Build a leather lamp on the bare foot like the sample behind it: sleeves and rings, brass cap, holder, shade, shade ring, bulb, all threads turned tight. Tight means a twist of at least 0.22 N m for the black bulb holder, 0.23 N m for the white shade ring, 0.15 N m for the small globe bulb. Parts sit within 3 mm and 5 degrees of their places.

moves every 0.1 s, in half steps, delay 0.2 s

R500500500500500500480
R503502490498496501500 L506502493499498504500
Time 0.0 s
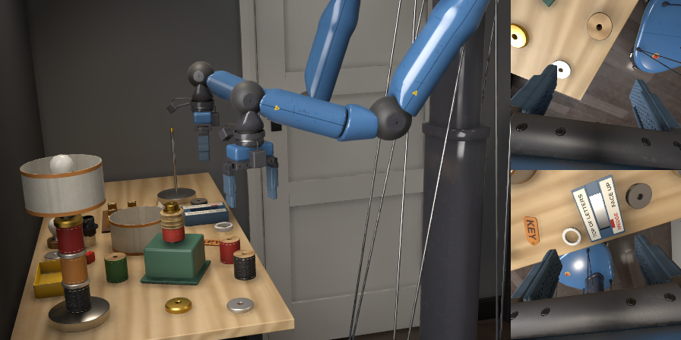C514 R456607724498600500494500600094e533574719 L490607612499600500587500548094e569565621

R509506475495492503500 L513506483496496507500
R516510457492484506500 L523512469494492515500
R521514435487476511500 L533516453493486521500
R524518424484474512500 L539520444491484525500
R526520418484474514500 L541522445491486527500
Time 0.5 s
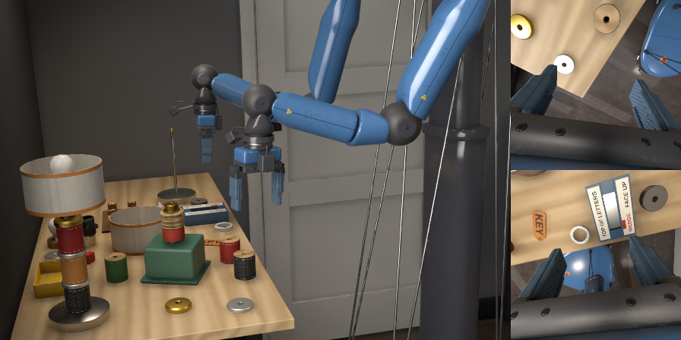C514 R458609717495600495484505599075e536575718 L494609607491600497585509552094e574568620

R526520418484472514500 L541522445491486527500
R526520416483472516500 L539520444492484529500
R527522414483474516500 L537518446493486527500
R528522410483474516500 L536518448493486525500
R531522407483474516500 L530516456496488524500
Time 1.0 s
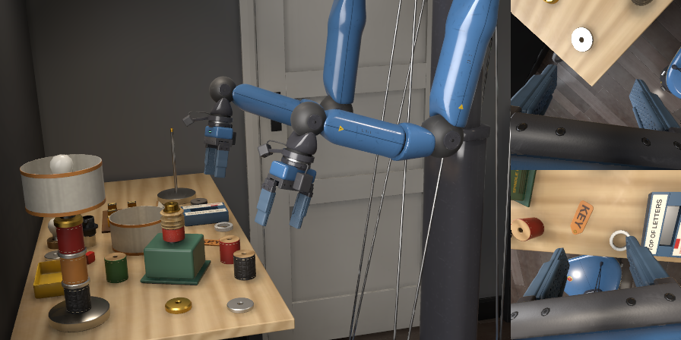C514 R465615693484596477458514590074e550578716 L505615591467593487570534563094e597576621

R531522405483476518500 L523512469497492518500
R530522402485476519500 L513506483498496508500
R530524402485476519500 L503502495
R529524404484478521500
R529522404484478521500
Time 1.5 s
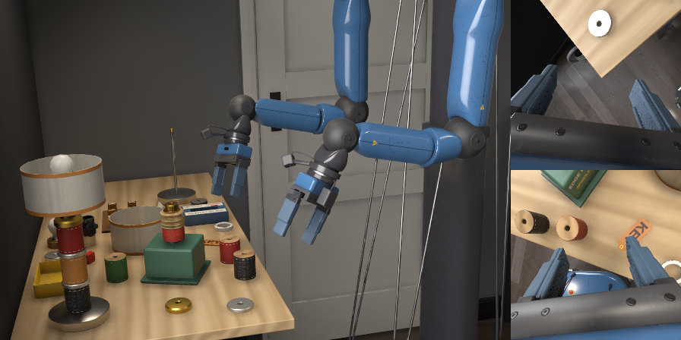C514 R473621667476588459435517574074e561578718 L511618582454587481559546567094e611578624

R531522405486478523500 L500498500
R531522405485478525500
R530520409488478524500
R527518412488480524500
R521516427490484522500
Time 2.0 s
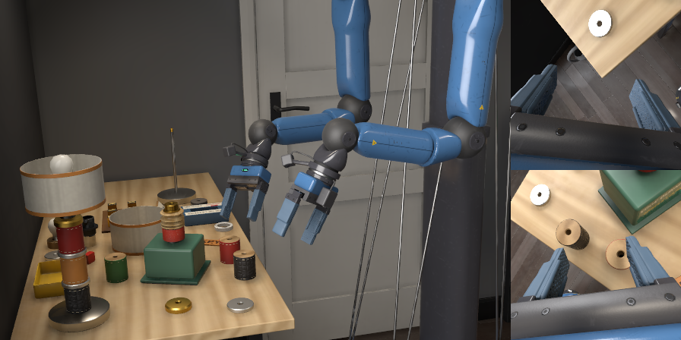C514 R481628640469576443418509557074e564578721 L511618582454587481559546566094e611578624

R516512448494488517500
R510506471496494509500
hold
R501498498
hold
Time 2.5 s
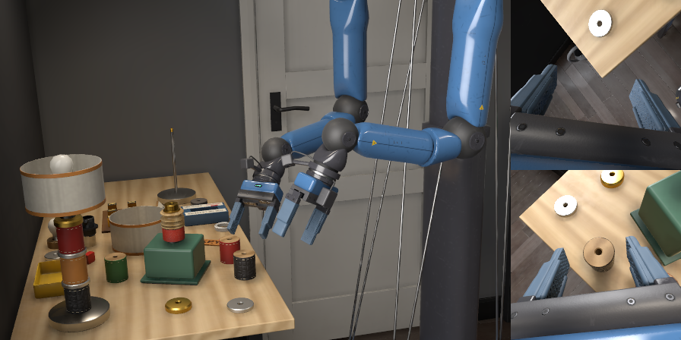C514 R486631625465567435412500547074e561578720 L511618582454587481559546566094e611578624

hold
R497512497
R494528492
R493544488
R490552483
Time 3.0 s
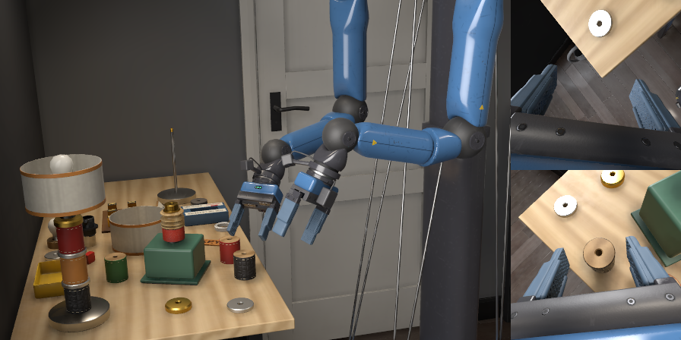C514 R485633625465567435412500547074e561578720 L511618582454587481559546566094e611578624

R491548485
R495534488
R497518495
R499506498
hold
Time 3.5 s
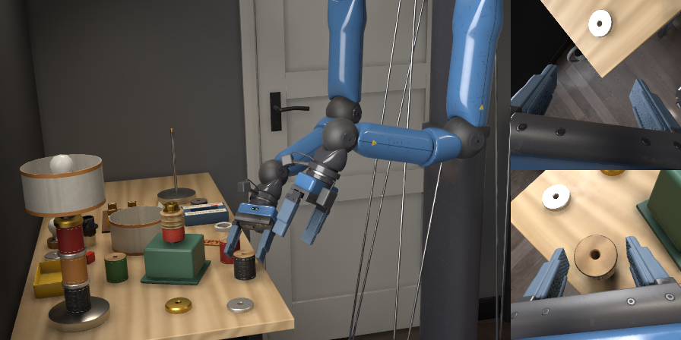C514 R483645621465567434412500547074e556578715 L511618582454587481559546567094e611578624

R502498501500500500467
hold
L500500500
hold
hold
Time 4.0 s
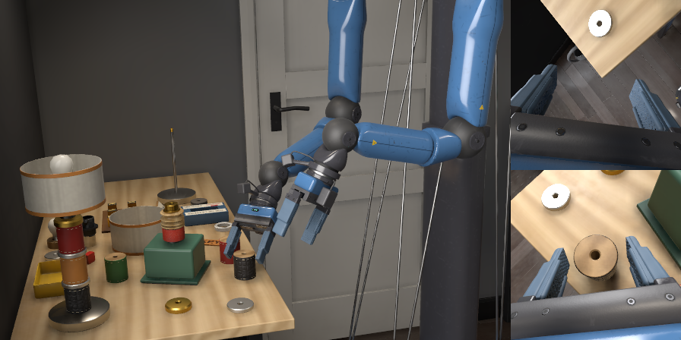C514 R483645621465567435412500547067e555578714 L511618582454587481559546566094e611578624

hold
hold
hold
R500478500
R499452504
R494430515501502498500
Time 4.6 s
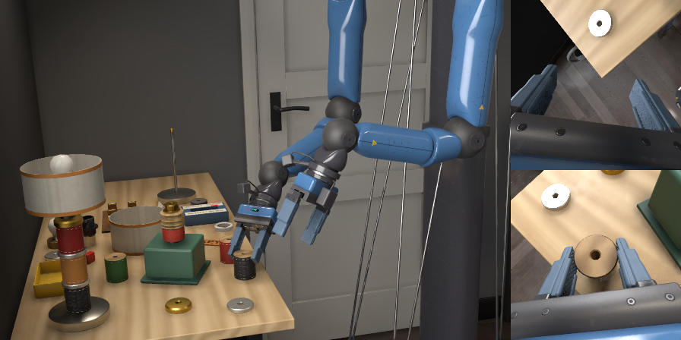C514 R483644621465567435412500547051e555578714 L511618582454587481559546566094e611578624

R488418530503508497500
R479428557505514495500
R469444581506520493500
R463456594506524493500
R462460598506526493500
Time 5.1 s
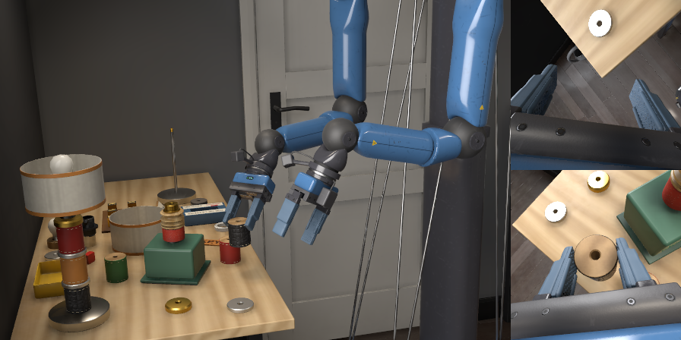C514 R480626631463570439416502554051e560578719 L511618582454587481559546566094e611578624

R462464598505526495500
R462466598507526496500
R462466598507526496500
R462466600505528495500
R462466600505528497500
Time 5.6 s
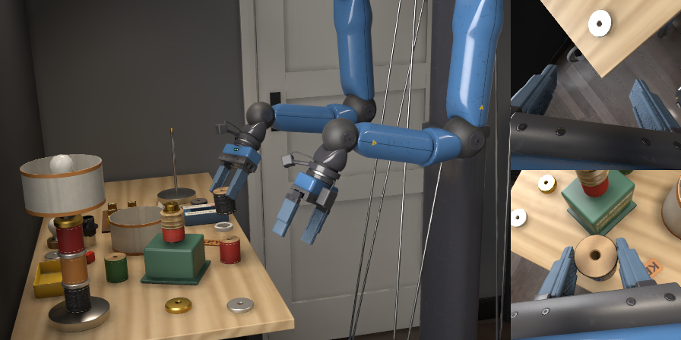C514 R470615658454575453431503572051e567577722 L511618582454587481559546566094e611578624

R462466600504528499500
R462468600504528499500
R461468601504528499500
R461466601504528501500
R461466601503528503500
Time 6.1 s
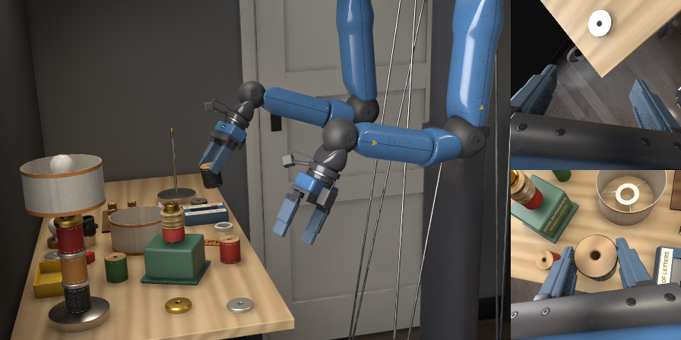C514 R460606686446578469452501588051e569577719 L511618582454587481559546566094e611578624

R461466601503528503500
R459466601503528505500
R459466601500526506500
R461466601500526506500
R464464600502528507500
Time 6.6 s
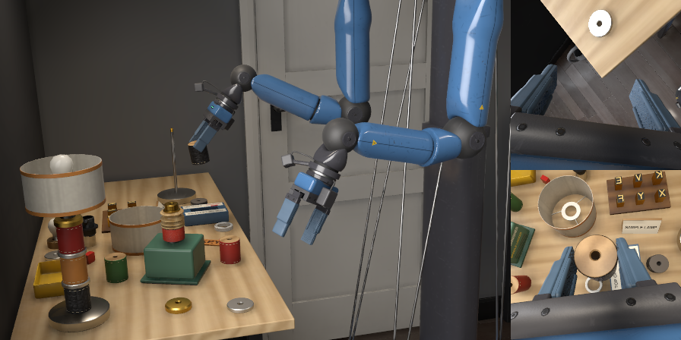C514 R450596714438577486477499597051e563578716 L511618582454587481559546566094e611578624

R464464600500528506500
R462464600500526508500
R462464600499526510500
R464464600499526510500
R467468593499524510500
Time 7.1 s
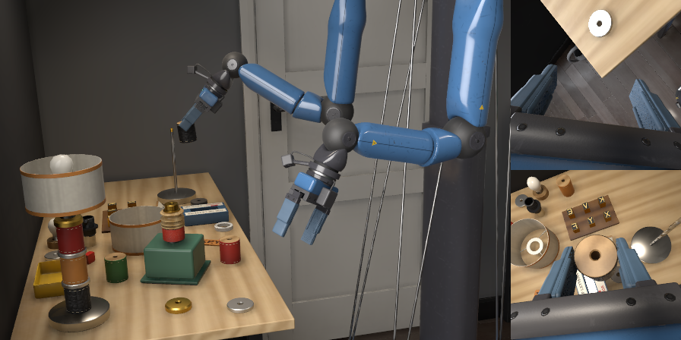C514 R440586742431573502502498600051e551578719 L511618582454587481559546566094e611578624

R473474572500518508500
R481482549500512506500
R491488525
R500496506499502502500
hold
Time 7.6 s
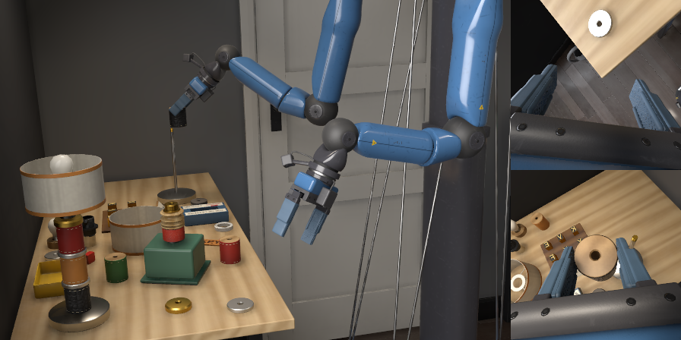C514 R433580762427567514519500598051e541576724 L511618582454587481559546566094e611578624

R501498498
hold
hold
R493500519
R484500539
R476500554
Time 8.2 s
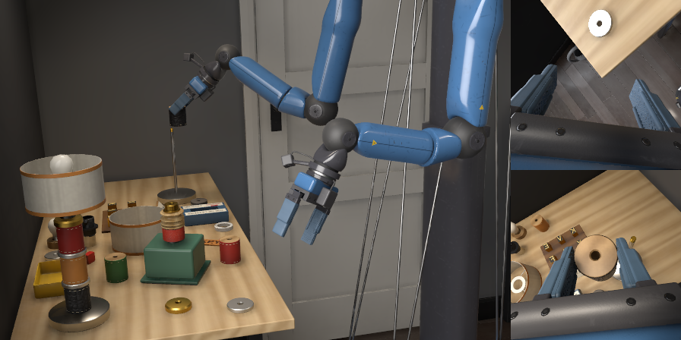C514 R433579762427567514519500598051e541576724 L511618582454587481559546566094e611578624

R473502563
R474506559
R479512548
R489520526
R498524508
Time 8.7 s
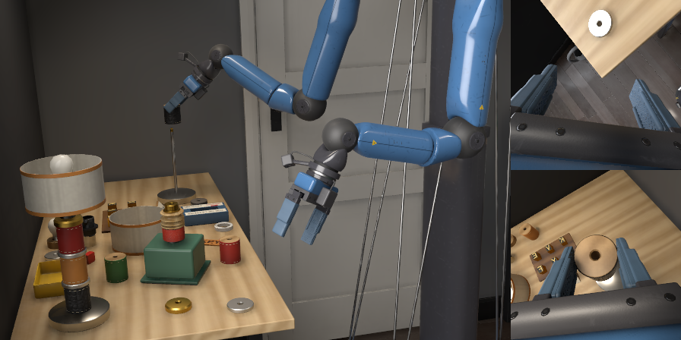C514 R426580776427567514519500598051e533573731 L511618582454587481559546566094e611578624

R502522501
R502522501
R500534500
R500552500
R500568500
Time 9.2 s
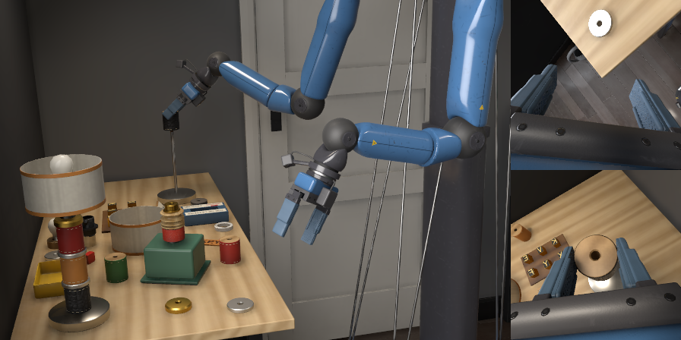C514 R425587780427567514519500598051e532573732 L511618582454587481559546567094e611578624

R502578501
R502580499
R501580498
R501580498
R502582501
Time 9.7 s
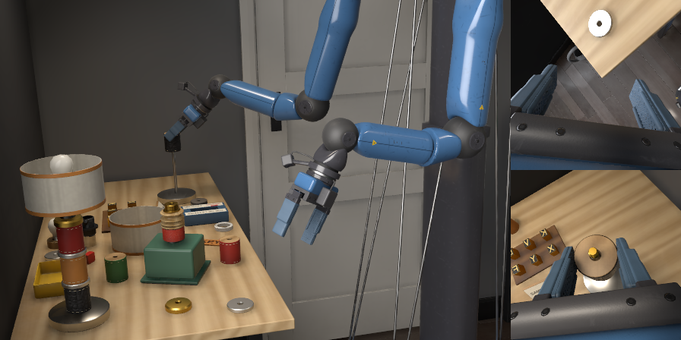C514 R425606780427567514519500598051e536574730 L511618582454587481559546566094e611578624

R502582501
R500578500
R500572500
R502562501
R502544499
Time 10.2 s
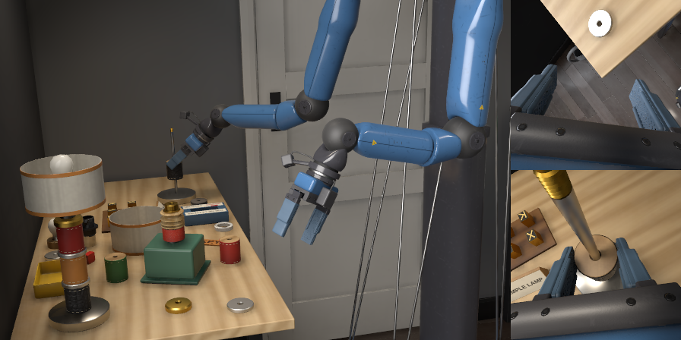C514 R425629780427567514519500598051e535574731 L511618582454587481559546566094e611578624

R502526499502500499517
R500510500
R500502500500500500500
hold
hold
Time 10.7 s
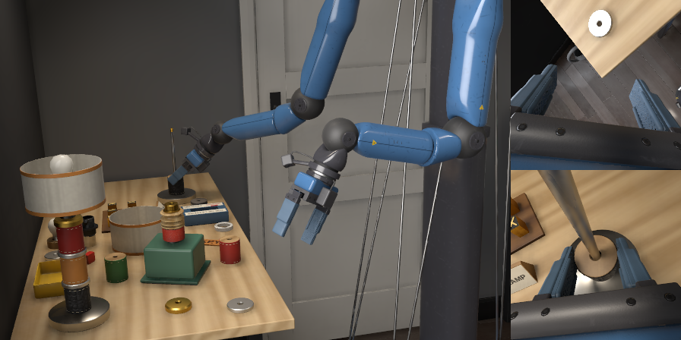C514 R425640780427567515519499598055e532573732 L511618582454587481559546566094e611578624

hold
hold
hold
R518482496 L496504499501496502484
R536468491 L492508500505492505500
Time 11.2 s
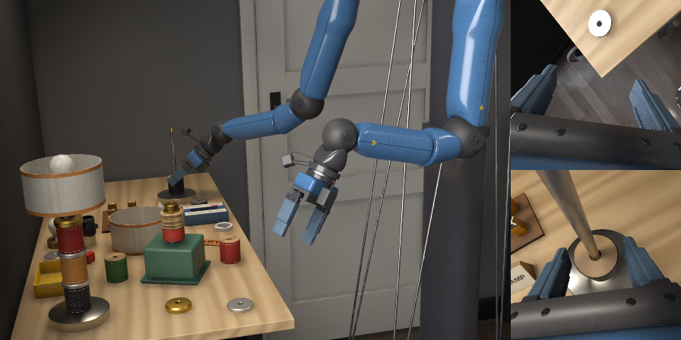C514 R425640780427567515519499598068e532573732 L511618582454587481559546566094e611578624

R544460472502496499500 L487510501508490508500
R546458450505488495500 L484514500510488511500
R537470421509480490500 L478518498511484513500
R524482401514474487500 L475522500515480514500
R520488392514472487500 L473524501517480515500
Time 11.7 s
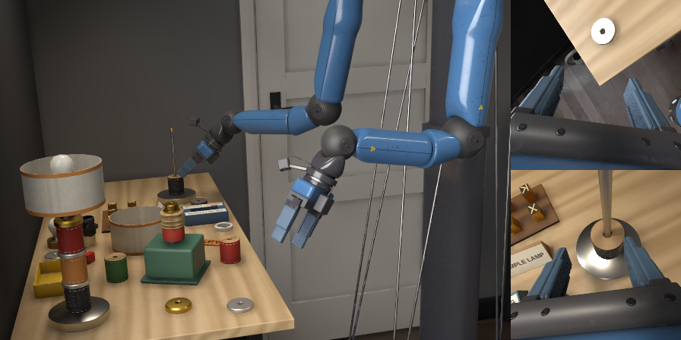C514 R435631772428569512513496599068e543576725 L507621582450585482549545574078e610578624

R524490393514470487500 L471522501517480515500
R528488394514470487500 L473522501517480515500
R532488395513470489500 L473522501517480515500
R536488396511468490500 L473522501517480515500
R538488394511466490500 L475522502517482515500
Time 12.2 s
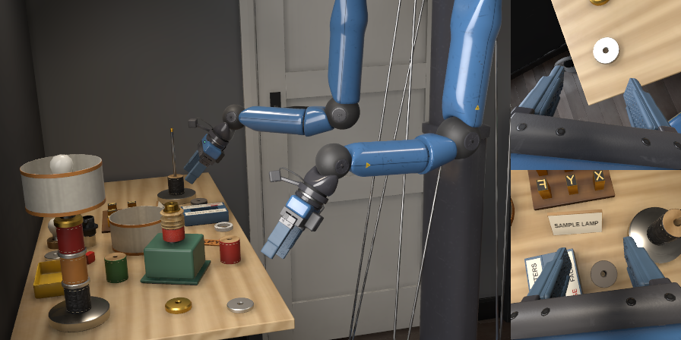C514 R443627739436577503482481597068e557578717 L499629582441579485525536590078e607577622

R539488397511466490500 L475522502517482513500
R541488397509466490500 L473520499519482513500
R545488398508466492500 L473522501519482513500
R547486399508466494500 L473522501519482513500
R551486402508466494500 L473520501519484513500
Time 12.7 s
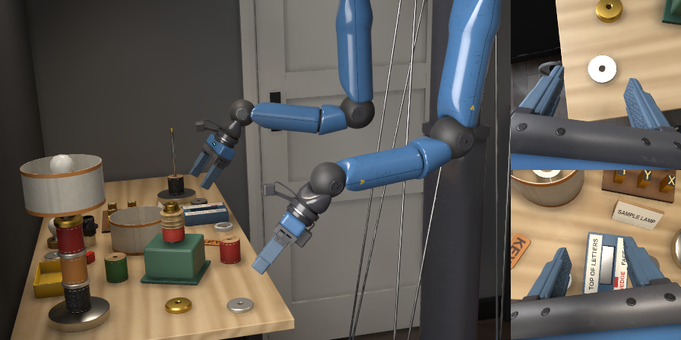C514 R453623713443582493454475585068e565578716 L492634583434574487506522597078e604577621

R554488403508466494500 L475520500519484513500
R556488405505466495500 L479518501515486512500
R554488411505466495500 L483516502514490510500
R543492431503474497500 L487510501511492507500
R529494452501482498500 L492506500507494504500
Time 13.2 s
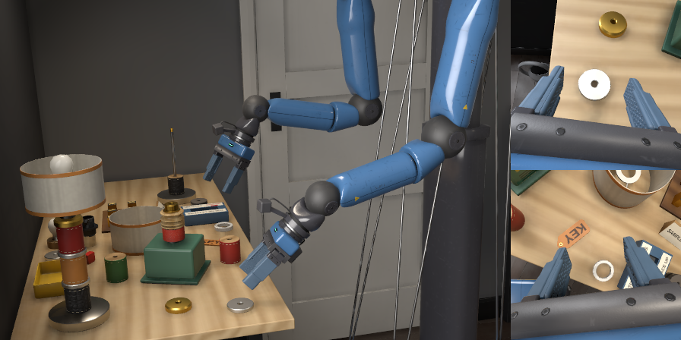C514 R467619686451586483429472564068e571577721 L485640583428568489490505599078e598576619

R515496475501490498500 L496502501
hold
hold
hold
L496516499
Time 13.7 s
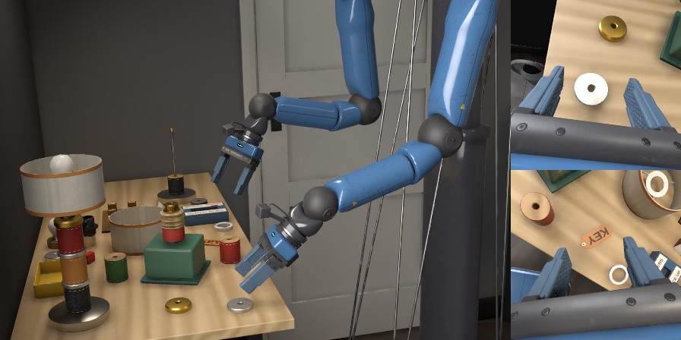C514 R473618678455587480421472555068e571577723 L483641583426567490486500599078e596575618

L488532499
L482542497
L482546497
L486538498
L492524500
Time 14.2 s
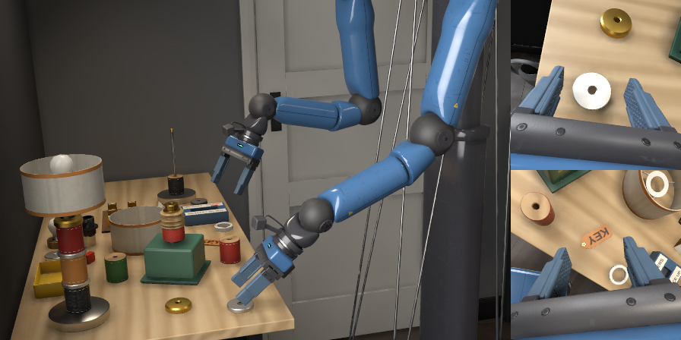C514 R473618678455587479421472555068e571577723 L480649583426567490486500599078e591574616

R502500501 L496510499
hold
hold
L502500501500500500469
hold
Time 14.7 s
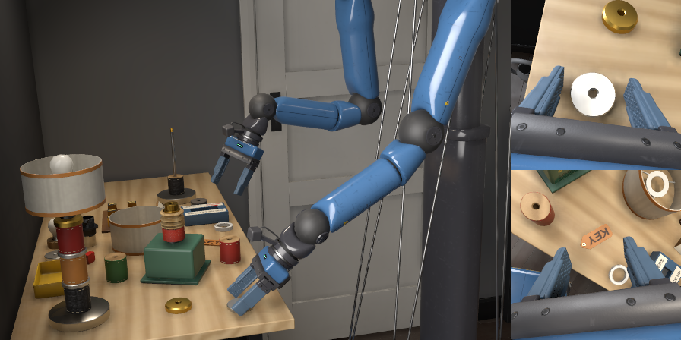C514 R473618678455587479421472555068e571577723 L479653582426567490486500599078e585571613

hold
hold
hold
hold
hold
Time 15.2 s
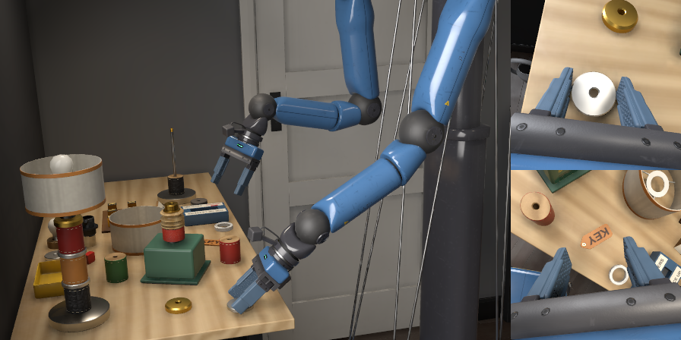C514 R473618678455587479421472555068e571577723 L479654582426567490486500599057e585571613

hold
L500478500
L501456502
L508434510500504500500
L518418519500508500500
L527412530501512498500
L535414540501516498500
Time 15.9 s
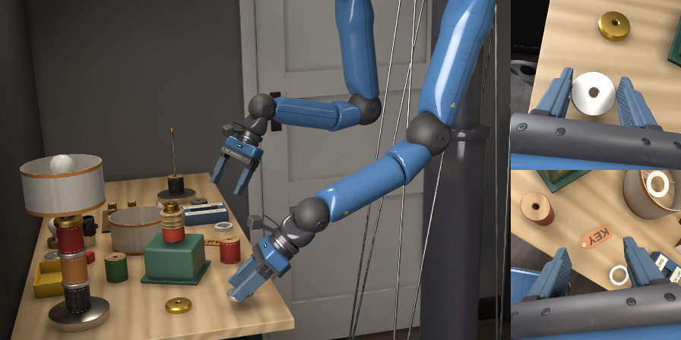C514 R472619677455587479421472555068e571577723 L479645583426567491488500599057e591574616

L537414547500516500500
L535416546500518500500
L535416546500518500500
L537414547500518500500
L537416547502518501500
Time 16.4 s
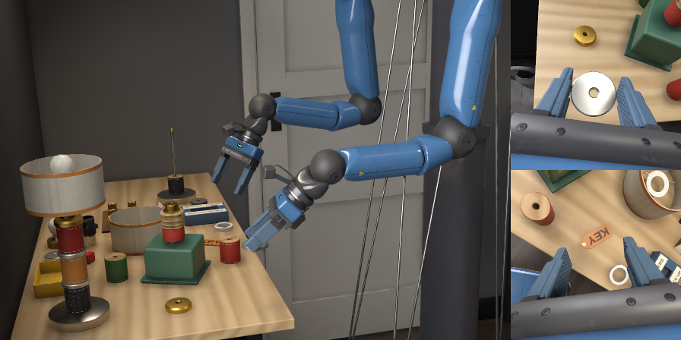C514 R473618678455587479421472555068e571577723 L489621594427568501501500600057e607577622

L535416546501518502500
L535416546501518502500
L534420544499518502500
L526440534499514502500
L517460523502510501500
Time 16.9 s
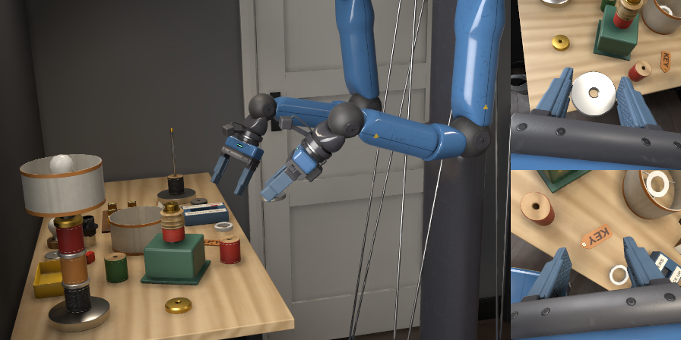C514 R473618678455587479421472555068e571577723 L500597606427567512517500599057e615578626

L507480512502506501500
hold
hold
hold
L500498500 B502498495
